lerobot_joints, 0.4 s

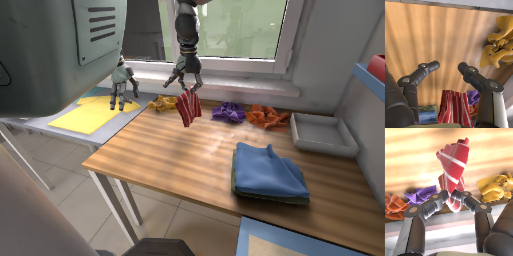R joints 91 41 -107 112 -71 -13 91, 505 -183 198, 15 2 -99, 36 93 7, 1, tips 0 -8 144, 23 103 129, 0 10 146, -23 102 129. L joints 95 23 -119 97 -54 -1 -34, 531 77 159, 7 -13 -99, 95 -29 11, 31, tips 0 25 145, 23 -102 129, 0 -23 147, -23 -103 129. Torso joints 830. Base. Camera -160 -244 482, 81 8 -58, 6 -100 -5
{"right_j1.pos": 91.3, "right_j2.pos": 41.2, "right_j3.pos": -106.6, "right_j4.pos": 111.8, "right_j5.pos": -70.7, "right_j6.pos": -12.9, "right_j7.pos": 90.5, "right_grip.pos": 0, "right_thumb_x.pos": 0.0, "right_thumb_y.pos": -8.3, "right_thumb_z.pos": 143.9, "right_index_x.pos": 23.0, "right_index_y.pos": 103.1, "right_index_z.pos": 128.5, "right_middle_x.pos": 0.0, "right_middle_y.pos": 10.0, "right_middle_z.pos": 146.0, "right_ring_x.pos": -23.0, "right_ring_y.pos": 102.3, "right_ring_z.pos": 129.5, "left_j1.pos": 94.9, "left_j2.pos": 22.9, "left_j3.pos": -119.2, "left_j4.pos": 97.3, "left_j5.pos": -54.1, "left_j6.pos": -1.0, "left_j7.pos": -33.6, "left_grip.pos": 24, "left_thumb_x.pos": 0.0, "left_thumb_y.pos": 24.8, "left_thumb_z.pos": 145.0, "left_index_x.pos": 23.0, "left_index_y.pos": -102.3, "left_index_z.pos": 129.4, "left_middle_x.pos": 0.0, "left_middle_y.pos": -23.4, "left_middle_z.pos": 146.8, "left_ring_x.pos": -23.0, "left_ring_y.pos": -102.6, "left_ring_z.pos": 129.1, "t1.pos": 830.2, "forward.pos": 0.0, "left.pos": 0.0, "turn_left.pos": 0.0}

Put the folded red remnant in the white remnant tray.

{"right_j1.pos": 93.2, "right_j2.pos": 52.0, "right_j3.pos": -106.1, "right_j4.pos": 114.5, "right_j5.pos": -72.8, "right_j6.pos": -13.6, "right_j7.pos": 97.0, "right_grip.pos": 0, "right_thumb_x.pos": 0.0, "right_thumb_y.pos": -4.2, "right_thumb_z.pos": 142.4, "right_index_x.pos": 23.0, "right_index_y.pos": 103.1, "right_index_z.pos": 128.6, "right_middle_x.pos": 0.0, "right_middle_y.pos": 3.6, "right_middle_z.pos": 143.0, "right_ring_x.pos": -23.0, "right_ring_y.pos": 102.5, "right_ring_z.pos": 129.6, "left_j1.pos": 95.1, "left_j2.pos": 22.9, "left_j3.pos": -119.2, "left_j4.pos": 97.3, "left_j5.pos": -54.2, "left_j6.pos": -0.9, "left_j7.pos": -33.6, "left_grip.pos": 24, "left_thumb_x.pos": 0.0, "left_thumb_y.pos": 24.9, "left_thumb_z.pos": 144.9, "left_index_x.pos": 23.0, "left_index_y.pos": -101.8, "left_index_z.pos": 129.1, "left_middle_x.pos": 0.0, "left_middle_y.pos": -23.3, "left_middle_z.pos": 146.8, "left_ring_x.pos": -23.0, "left_ring_y.pos": -102.9, "left_ring_z.pos": 128.8, "t1.pos": 829.1, "forward.pos": 0.0, "left.pos": 0.0, "turn_left.pos": 0.0}
